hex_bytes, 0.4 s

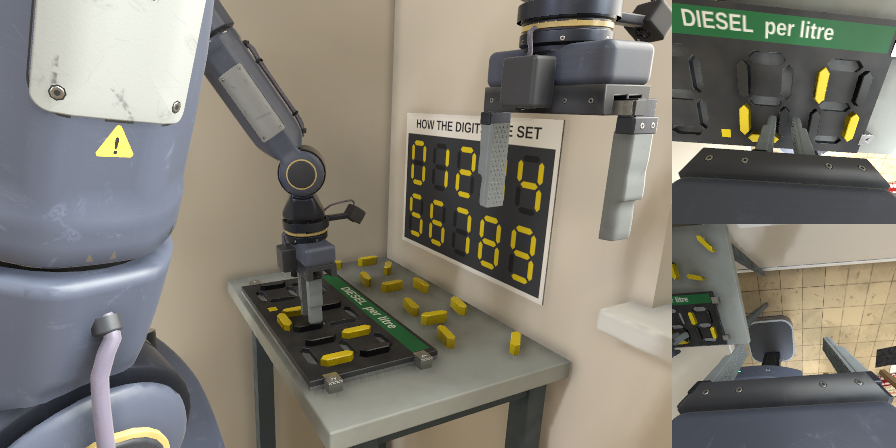R 170 82 382, 0 100 0, 44 0 -90, 110. L -37 322 703, 5 100 2, 41 0 -91, 22. Base. Camera 360, 0 25 97, 100 0 0

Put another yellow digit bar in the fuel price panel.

804800802800800800000C3B8C67A98027B088FCD2800800800
